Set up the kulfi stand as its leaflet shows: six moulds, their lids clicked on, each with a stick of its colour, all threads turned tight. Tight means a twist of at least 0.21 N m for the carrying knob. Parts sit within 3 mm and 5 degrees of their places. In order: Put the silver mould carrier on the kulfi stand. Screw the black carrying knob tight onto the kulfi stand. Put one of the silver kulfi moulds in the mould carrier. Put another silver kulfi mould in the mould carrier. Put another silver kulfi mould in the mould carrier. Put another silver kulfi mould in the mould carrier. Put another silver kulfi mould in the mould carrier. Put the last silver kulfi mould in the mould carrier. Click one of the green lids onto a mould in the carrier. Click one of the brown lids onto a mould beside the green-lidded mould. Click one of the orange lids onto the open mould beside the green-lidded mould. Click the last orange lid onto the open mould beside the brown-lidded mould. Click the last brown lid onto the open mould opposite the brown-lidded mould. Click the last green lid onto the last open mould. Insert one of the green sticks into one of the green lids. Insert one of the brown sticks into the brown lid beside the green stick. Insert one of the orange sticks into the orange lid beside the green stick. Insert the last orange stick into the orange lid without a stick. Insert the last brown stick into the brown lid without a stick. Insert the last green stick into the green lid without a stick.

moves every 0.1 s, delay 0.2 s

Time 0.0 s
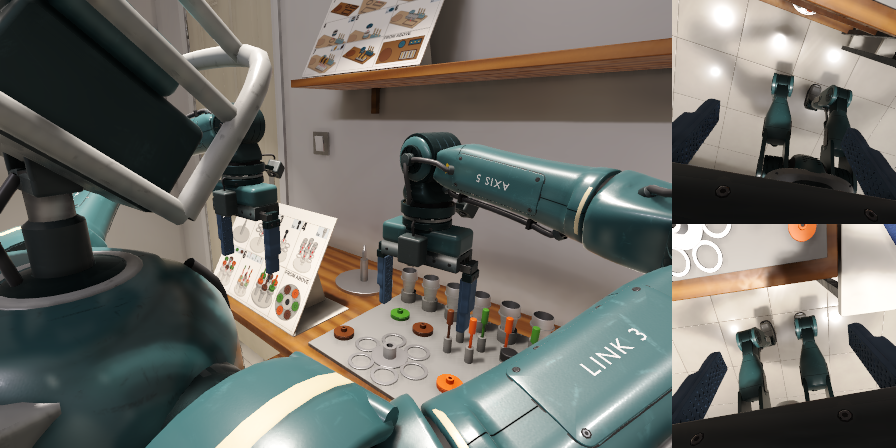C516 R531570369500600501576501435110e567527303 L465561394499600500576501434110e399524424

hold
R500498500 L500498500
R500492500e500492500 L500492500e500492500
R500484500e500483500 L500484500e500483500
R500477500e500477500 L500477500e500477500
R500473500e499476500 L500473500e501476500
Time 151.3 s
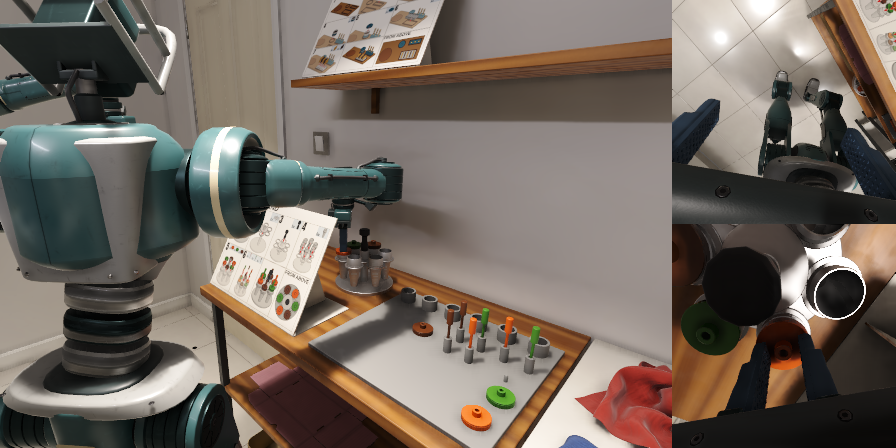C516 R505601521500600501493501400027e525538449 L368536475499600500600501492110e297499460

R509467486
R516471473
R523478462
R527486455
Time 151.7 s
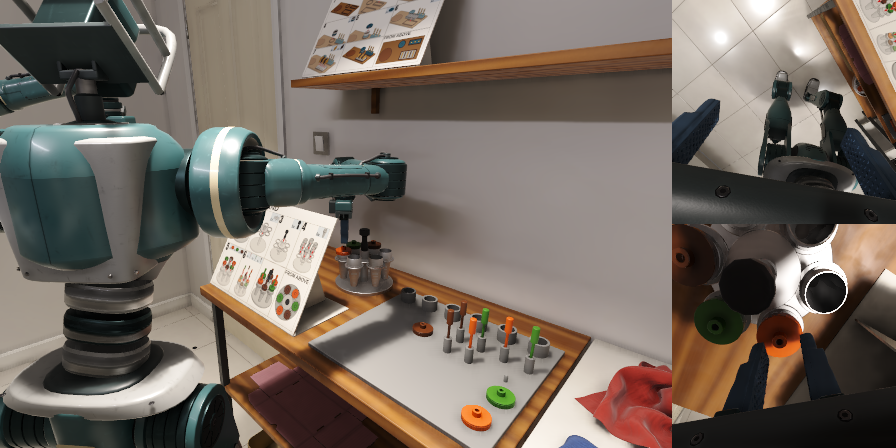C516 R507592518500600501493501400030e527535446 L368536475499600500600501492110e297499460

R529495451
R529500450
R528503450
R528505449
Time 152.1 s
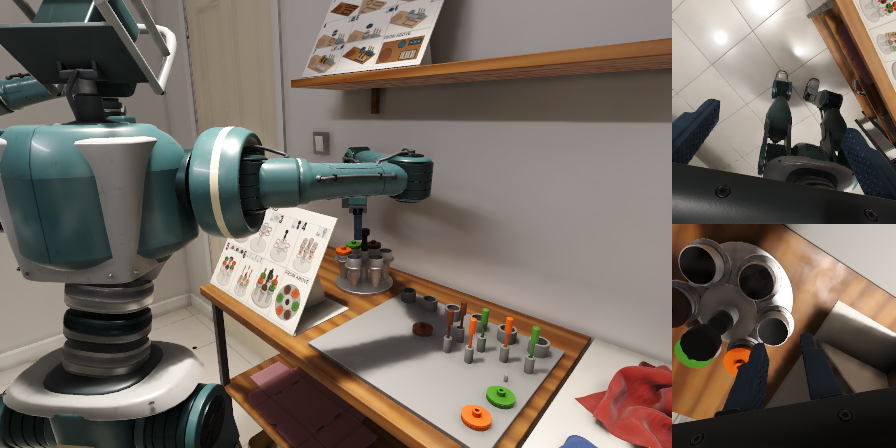C516 R517585500500600501493501400030e537532427 L368536475499600500600501492110e297499460

R528506449
R527507450
R527507450e499495447
R527507449e495496448
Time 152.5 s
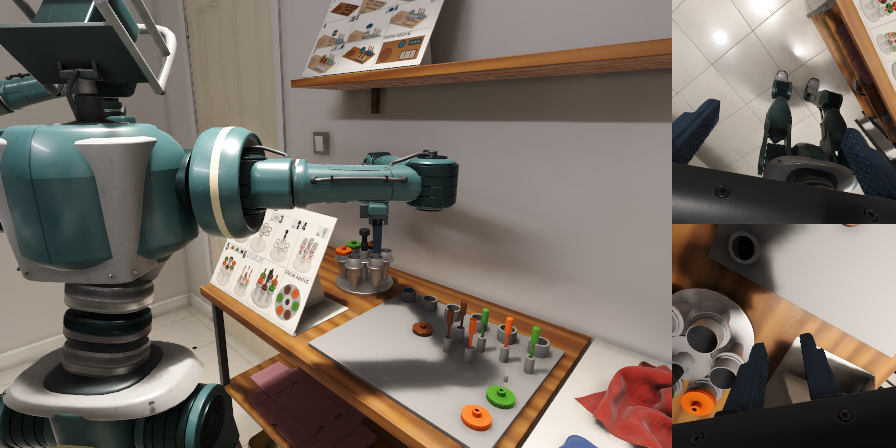C516 R528587478500600501493501400030e541530404 L368536475499600500600501492110e297499460

R526506449e491497449
R525507449e487494450
R525507448499500500500e484494452
R524507448e482495457
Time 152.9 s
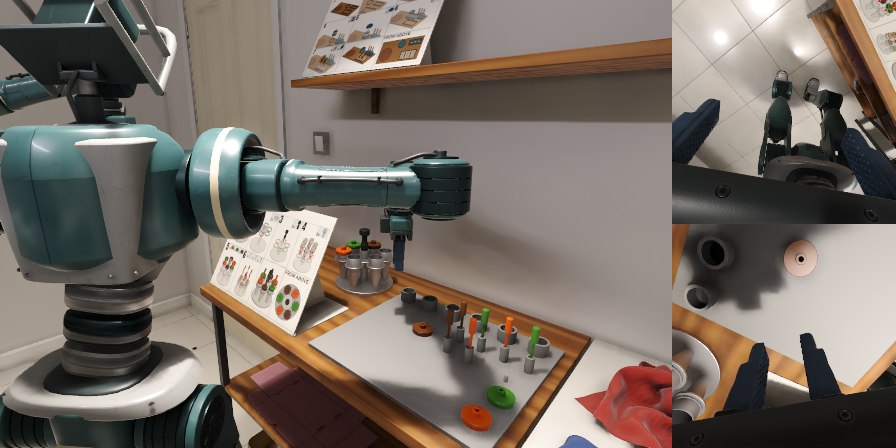C516 R538590456500600501493501400030e538528381 L368536475499600500600501492110e297499460

R523506448e479496458
R523507448e478497462
R522507447e476496464
R521507447e476497468
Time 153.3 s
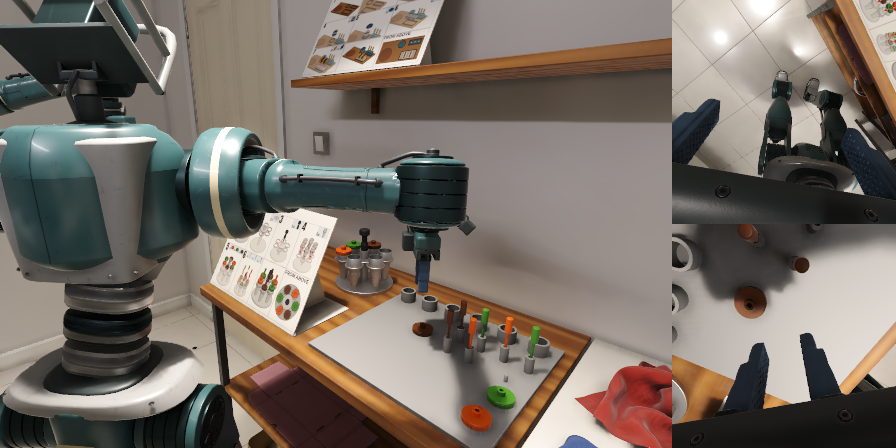C516 R548593434500600501494501400030e529526362 L368536475499600500600501492110e297499460

R519509446e475498470
R517510447e475498473
R515514446e477500478
R512517447e477502479
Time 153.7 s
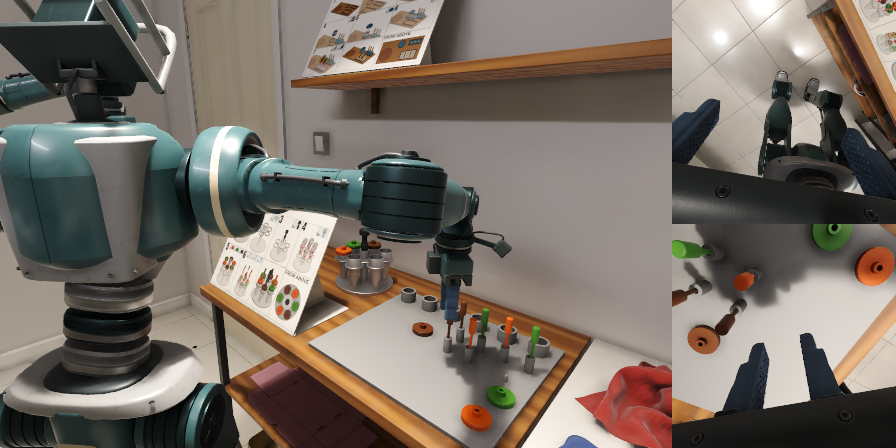C516 R556596411500600501494501400030e518525348 L368536475499600500600501492110e297499460

R508523451e482498485
R504529457e491488494
R502530470e500485502
R500524485e506490506
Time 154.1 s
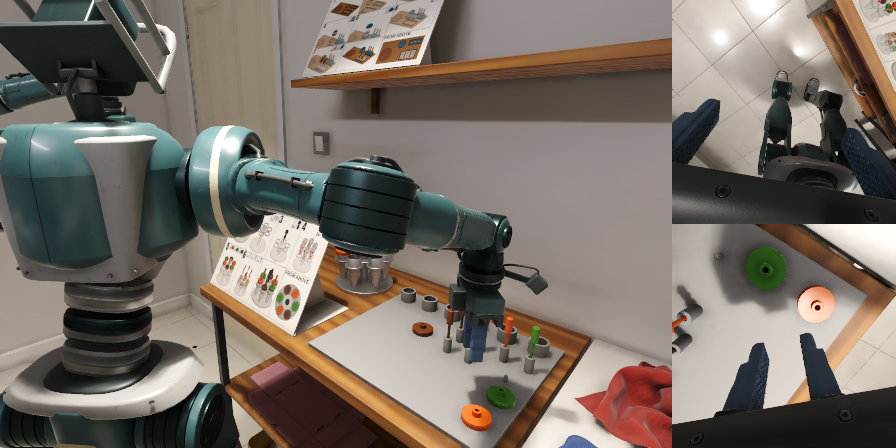C516 R560604389500600501494501400030e509524340 L368536475499600500600501492110e297499460

R500514495e505495505
hold
hold
hold
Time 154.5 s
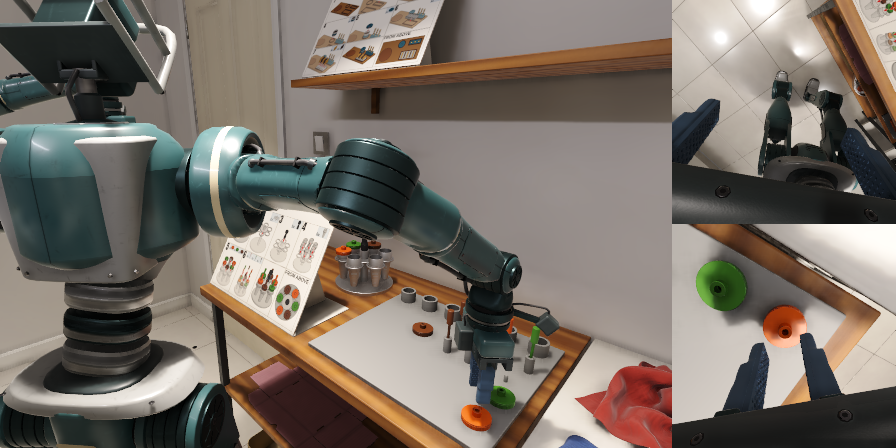C516 R560614381500600500494500400030e509520341 L368536475499600500600501492110e297499460

R499512500e506500505
R499523500501500501500e512501510
R500525500e514498513
R500520500e513496513
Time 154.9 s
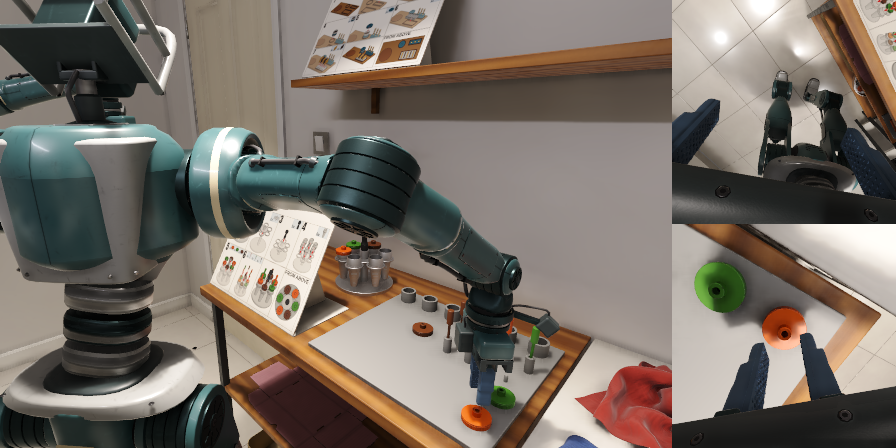C516 R560616380500600500494500400030e510520342 L368536475499600500600501492110e297499460

R499511499
R500504500
hold
hold
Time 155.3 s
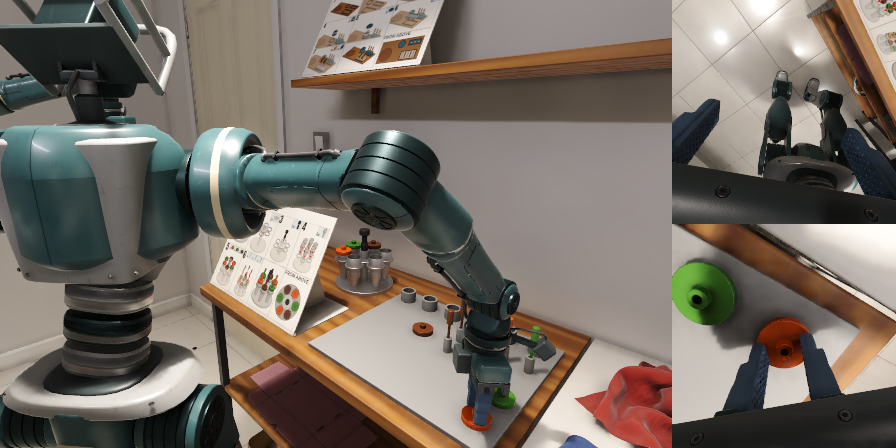C516 R560624381499600501494501400030e515519346 L368536475499600500600501492110e297499460

R500500500500500500470
hold
hold
hold
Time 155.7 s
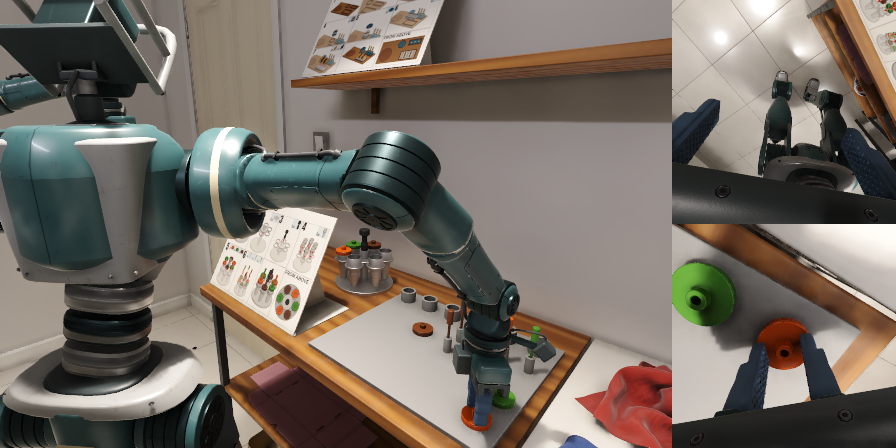C516 R560624381499600501494501400027e516519346 L368536475499600500600501492110e297499460

hold
hold
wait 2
R499494504500501500500
R497488510500504500500
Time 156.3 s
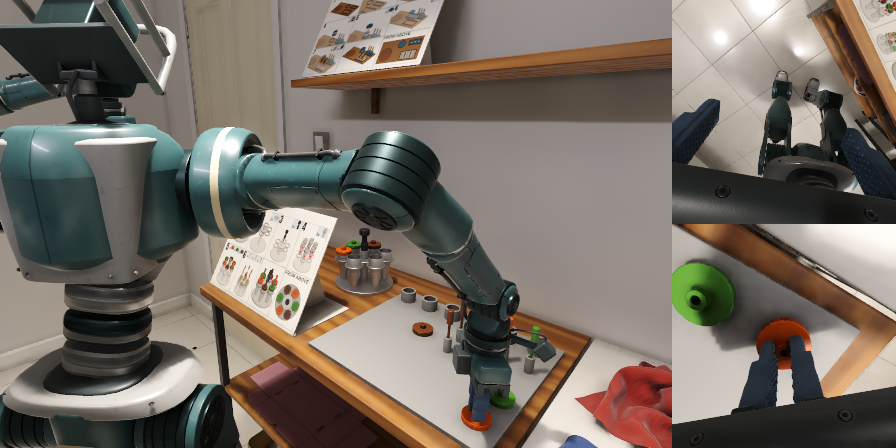C516 R560624381499600501494501400013e515519346 L368536475499600500600501492110e297499460

R493485522500509500500
R489485534500513500500
R487486543500516500500e511493514
R487486547500518500500e513497516
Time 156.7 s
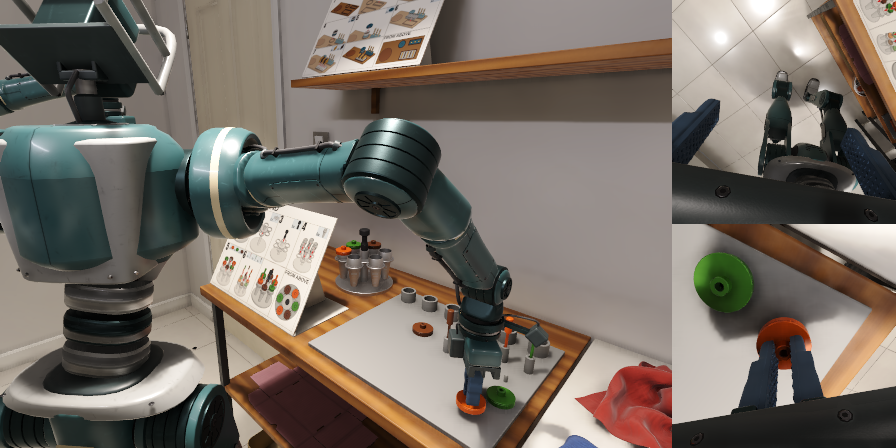C516 R558620387500600501485501401013e516516347 L368536475499600500600501492110e297499460

R487487548500519500500e515499519
R486488548500519500500e516501521
R487489549500519500500e517505523
R488489549500519500500e517507524
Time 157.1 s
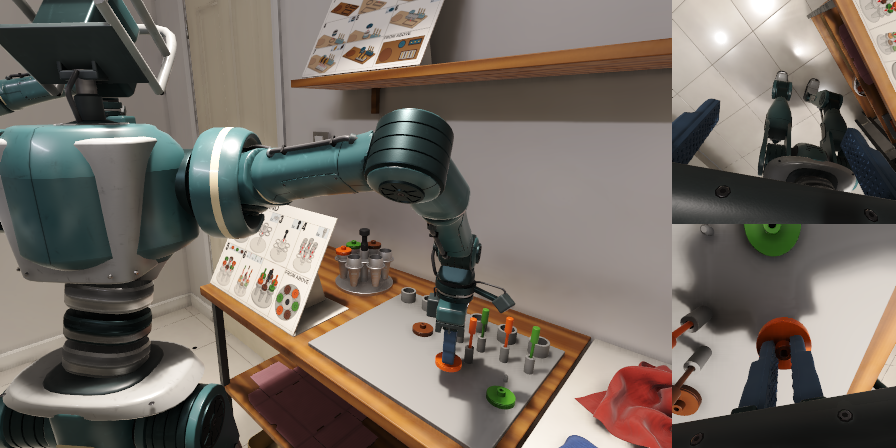C516 R553614407500600501460501409013e521514354 L368536475499600500600501492110e297499460

R488489549500519500500e517509526
R488489548500518500500e517512529
R488489549500518500500
R489490549500519500500
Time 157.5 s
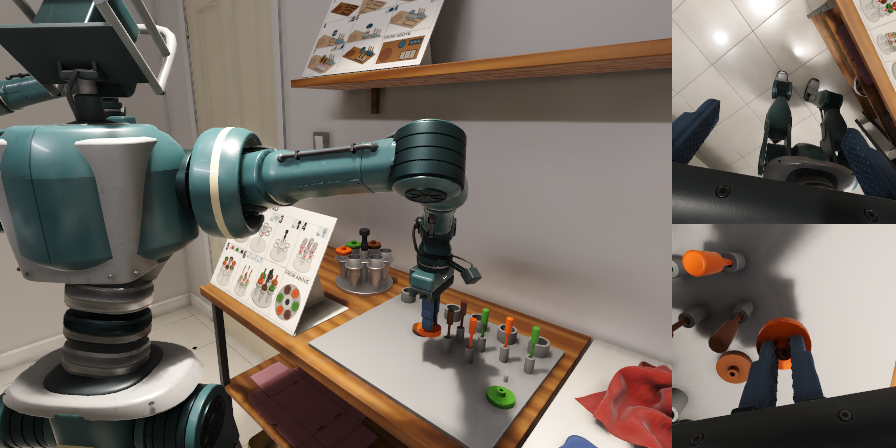C516 R549609428500600500436500423013e529516363 L368536475499600500600501492110e297499460

R490490549500519500500
R490489549500519500500
R490489549500519500500
R490490549500519499500
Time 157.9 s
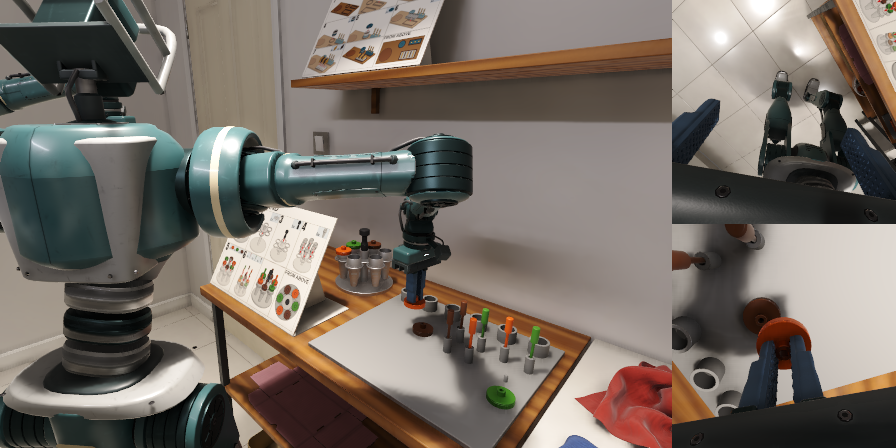C516 R545604449499600500418500443013e536521377 L368536475499600500600501492110e297499460

R491490550500518499500
R492489550500518499500
R492489550500519500500
R492489549500519500500
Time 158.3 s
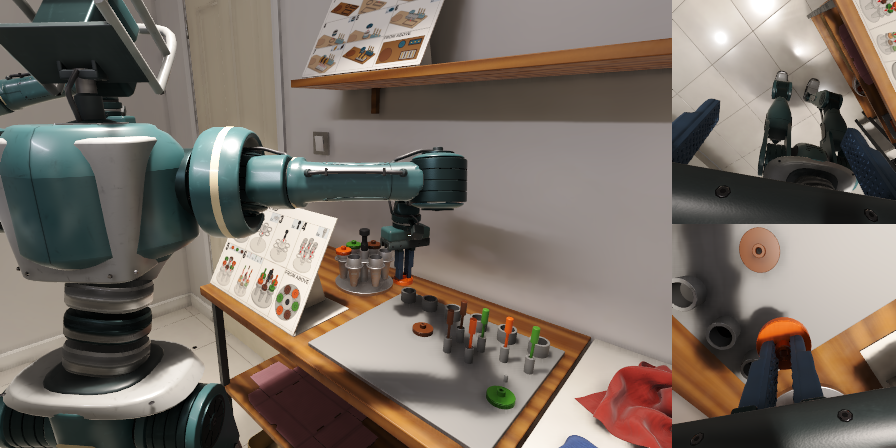C516 R542600470500600500406500467013e540528394 L368536475499600500600501492110e297499460

R492489549501518499500
R493490550501518499500
R493490550500518499500e487505549
R494491550500518500500
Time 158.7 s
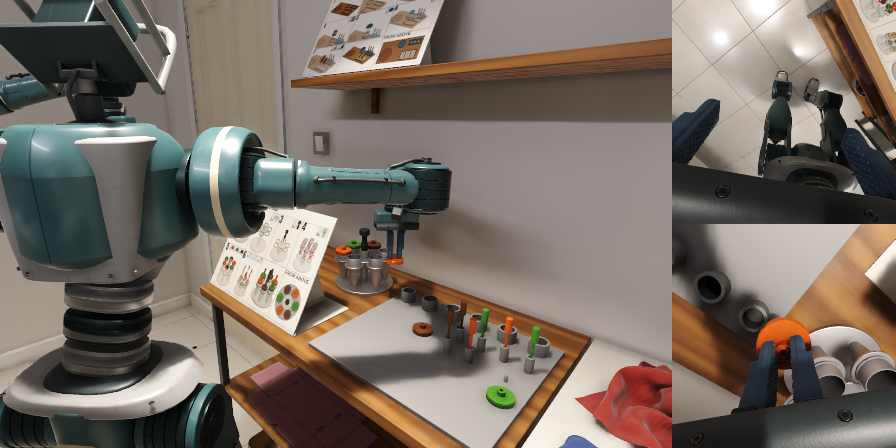C516 R539595491500600500400500494013e540534413 L368536475499600500600501492110e297499460

R494491549500518499500
R495494545500517499500
R496497535501513499500
R498500524501509499500
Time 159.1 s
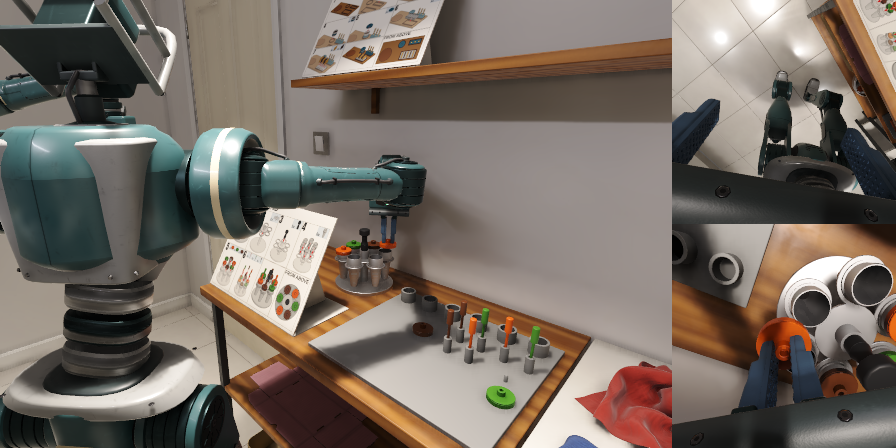C516 R537591512499600499402499521013e534536434 L368536475499600500600501492110e297499460

R500501512
R500501504500501500500
hold
hold
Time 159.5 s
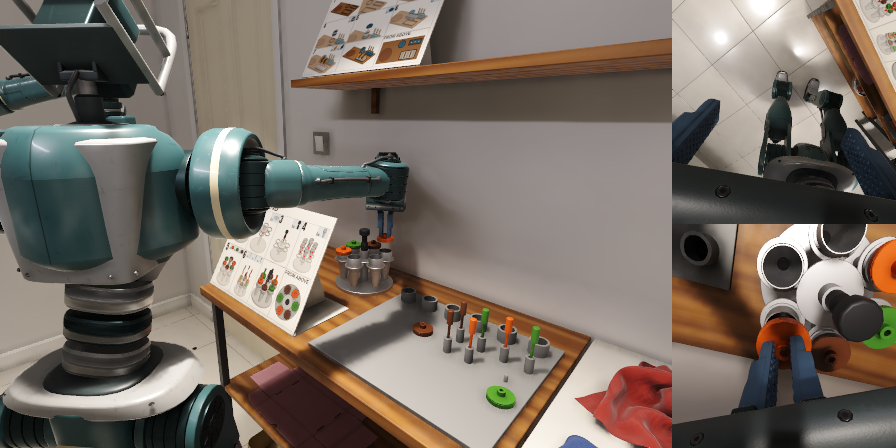C516 R536591521500600500405500532013e527536446 L368536475499600500600501492110e297499460

hold
hold
hold
R501501499
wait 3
R501508500502500500500
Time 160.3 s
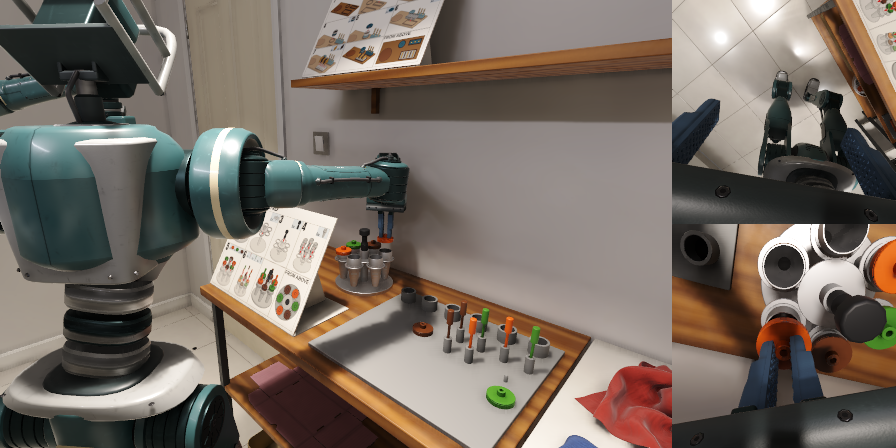C516 R537591520500600500405500532013e527536446 L368536475499600500600501492110e297499460

R501516500503500500500
R502518499
R501515500501500500500
R500511500
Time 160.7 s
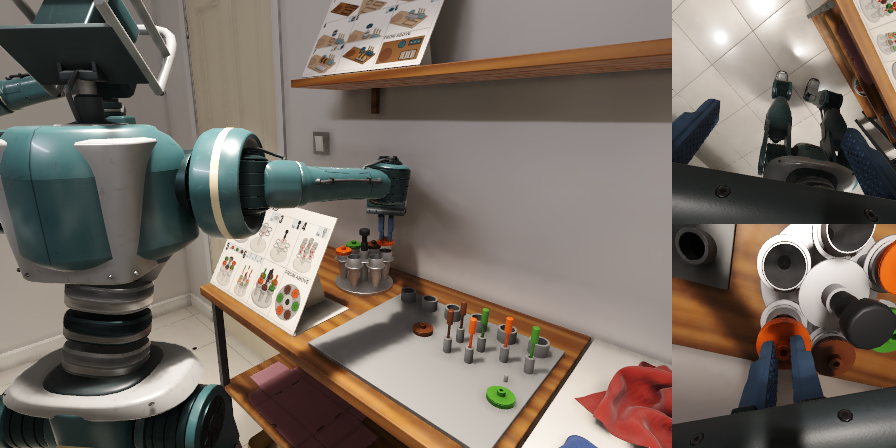C516 R537594520500600502405499532013e528538445 L368536475499600500600501492110e297499460

R499509500
R500509500
R500511500
R500511500
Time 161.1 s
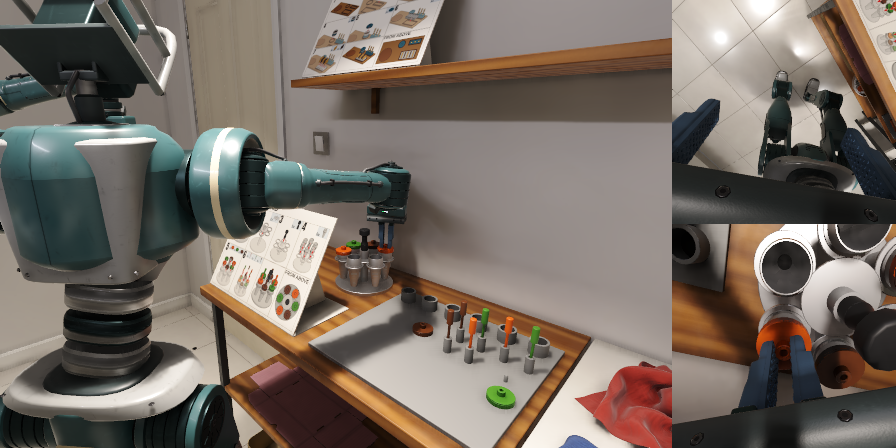C516 R537599520500600503405499532013e528539444 L368536475499600500600501492110e297499460

R500515500
R500516500
R500514500
R500507500500500500500
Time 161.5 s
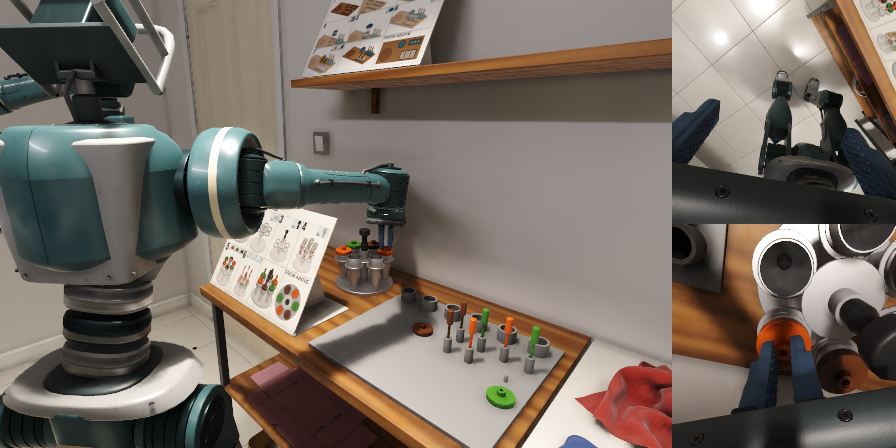C516 R537601520500600504405499532013e527540445 L368536474499600500600501492110e297499460

R501499500
R501493500
R500488499
R500490499
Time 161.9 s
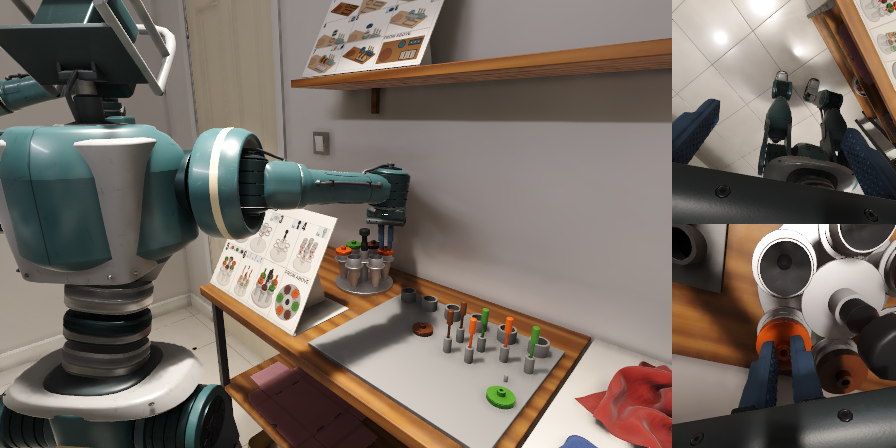C516 R537601520500600503405499532013e528540444 L368537475499600500600501492110e297500460

R500496500
hold
hold
hold
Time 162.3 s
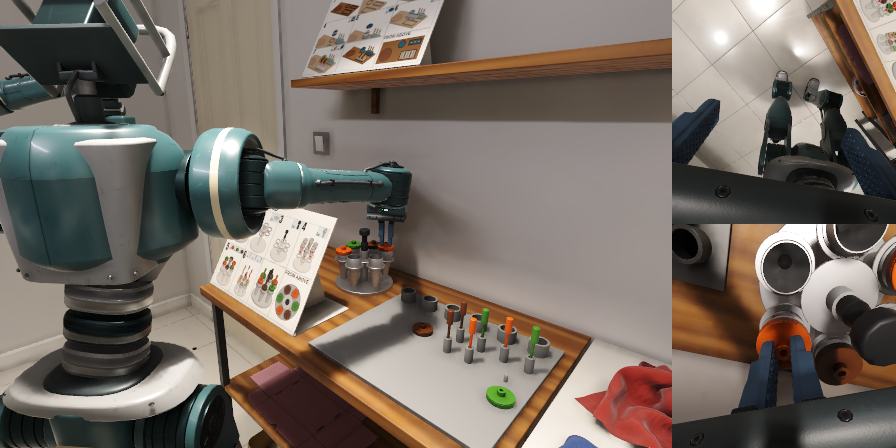C516 R537597520500600503405499532013e528539444 L368536475499600500600501492110e297499460

R500503500
R500507501
R499509501
R499507501
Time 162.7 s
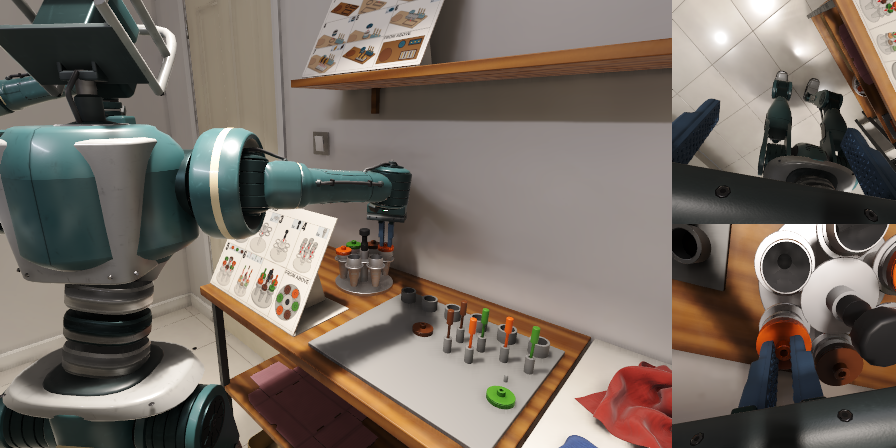C516 R537598520500600503405499532013e528539444 L368536475499600500600501492110e297499460

R500504500
R500501500500500500514
hold
hold
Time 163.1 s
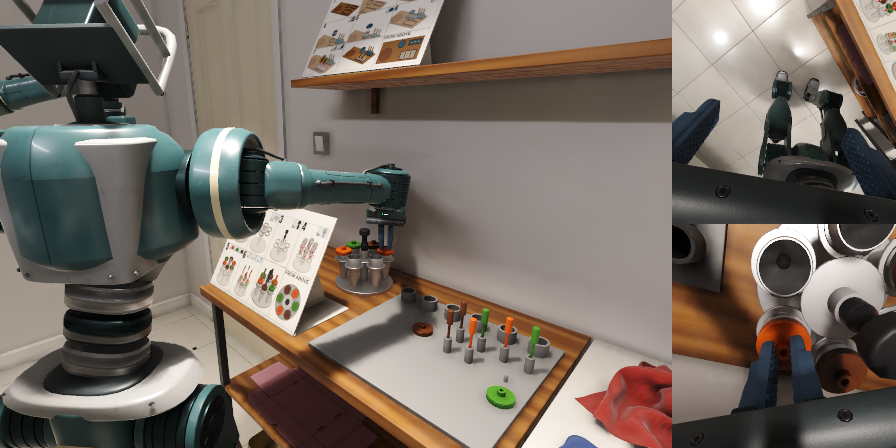C516 R537601520500600503405499532013e528540444 L368536475499600500600501492110e297499460

hold
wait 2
R500491499500499500500
R501483495500498500503
R504484486500494500500
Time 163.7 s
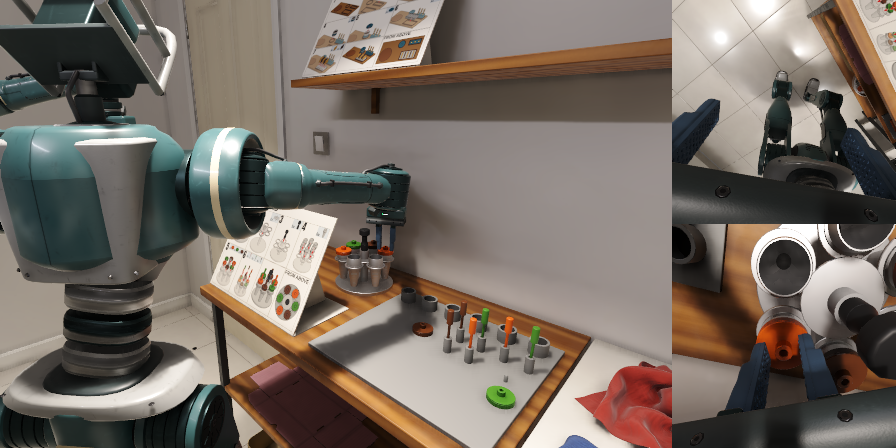C516 R537601520500600503405499532027e528540444 L368536475499600500600501492110e297499460

R507492475499489500500
R508499466499484500500
R509503461499482500500
R510506459499481500500
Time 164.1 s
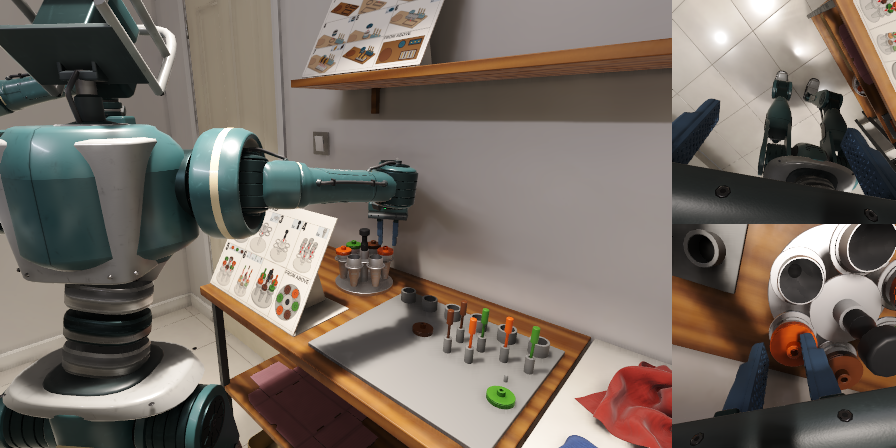C516 R538595515501600503403500523030e531538438 L368536475499600500600501492110e297499460

R510509459499481500500
R510510459499481500500
R510511458499481500500
R510511459500481501500
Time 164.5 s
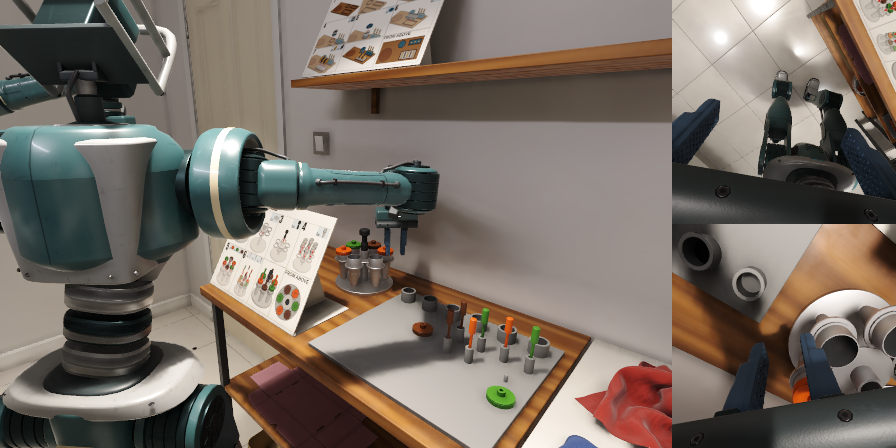C516 R542598498501600502400501496030e538536422 L368536475499600500600501492110e297499460

R510512459499481501500
R510512459499482500500
R509513459499481500500
R509512459499481500500
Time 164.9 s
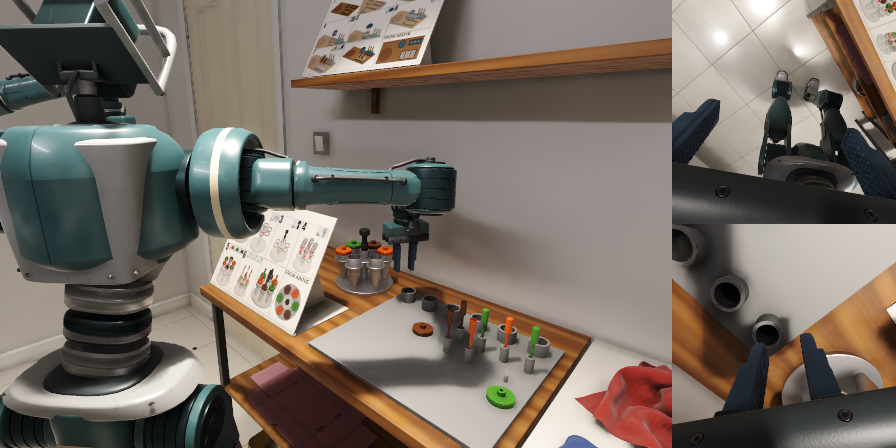C516 R545602480500600502405501468030e541533406 L368536475499600500600501492110e297499460

R510513459499481501500
R510514459500482501500
R509514461500483500500e496489473
R507513470500486500500e497495482
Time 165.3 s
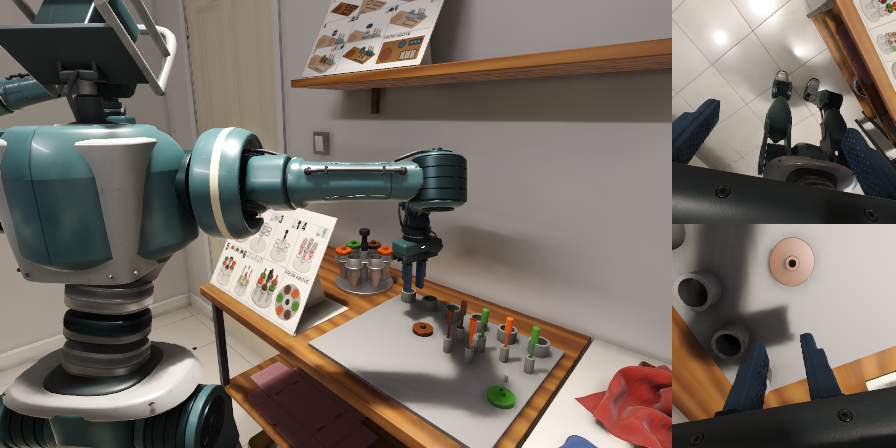C516 R549608463500600501418500443030e540527393 L368536475499600500600501492110e297499460

R505511479499490500500
R504507489499495500500
hold
R500500500
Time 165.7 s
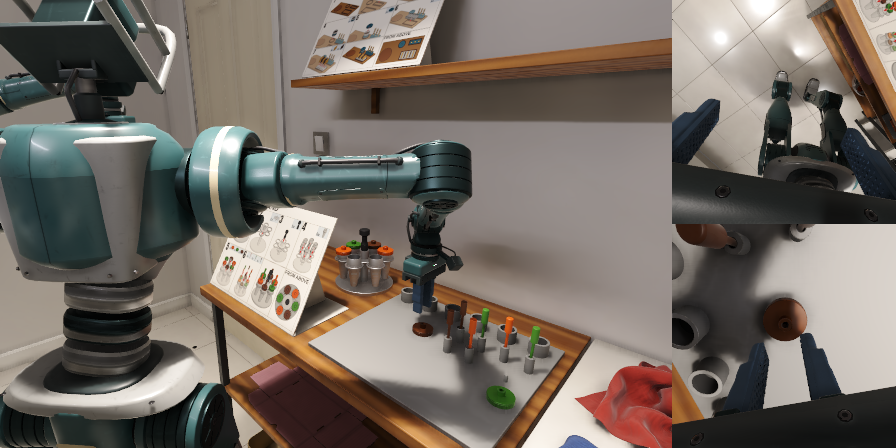C516 R551613450500600500431500428030e538524384 L368536475499600500600501492110e297499460

R499500500500500500500
R500502500
R500512500
R500522501501500500500
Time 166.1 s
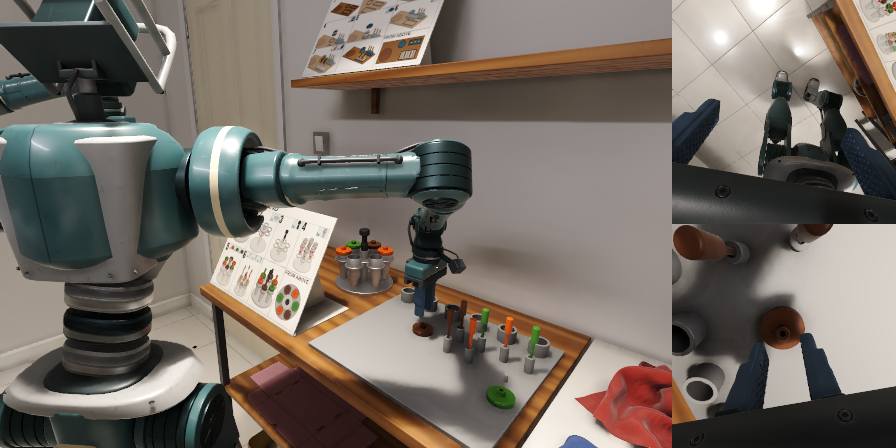C516 R551614448500600500432500426030e538523384 L368536475499600500600501492110e297499460

R500525501
R501520500
R500511500
hold
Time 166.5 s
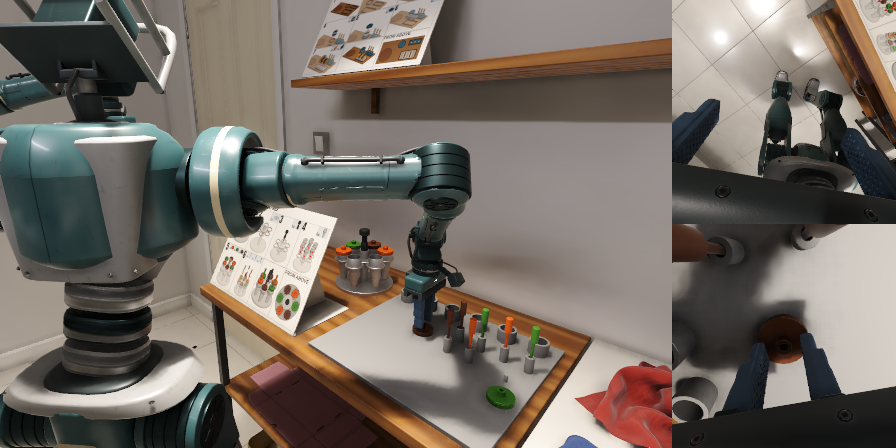C516 R552623449500600501432501426030e539525387 L368536475499600500600501492110e297499460

hold
R500501500
R500501500500500501470
hold
hold
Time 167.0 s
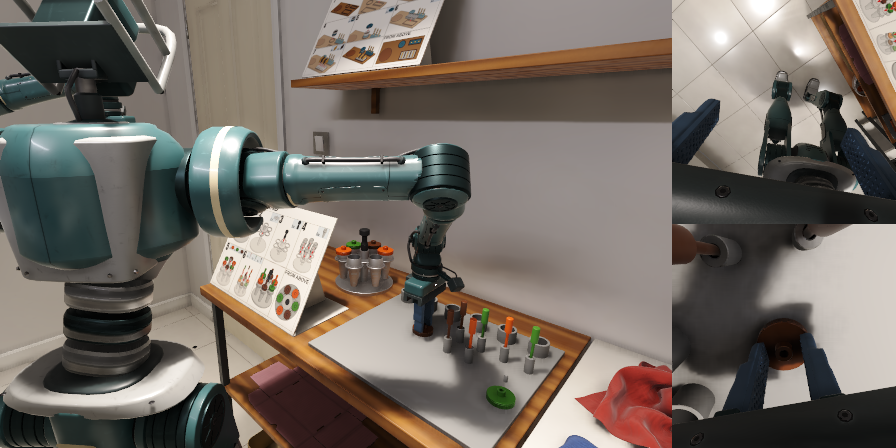C516 R552624449500600501432501426030e539525388 L368536475499600500600501492110e297499460

hold
hold
hold
hold
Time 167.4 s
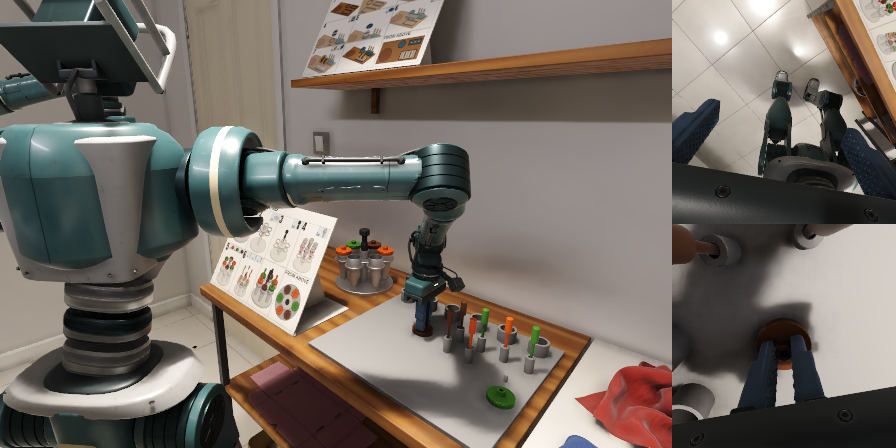C516 R551624449499600501432500426014e539526388 L368536475499600500600501492110e297499460

hold
R498494502500498500500
R493487506500496500500
R485480516500492500500
R476477524500487500500
R471477530500483500500
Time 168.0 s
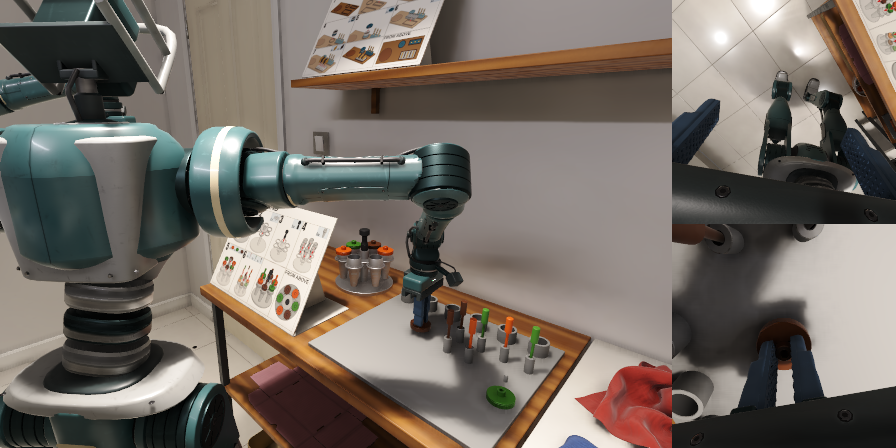C516 R550621450500600501435500424014e539525388 L368536475499600500600501492110e297499460

R470478533500482500500
R470479535500482500500
R471479536500482500500
R472480536500482500500
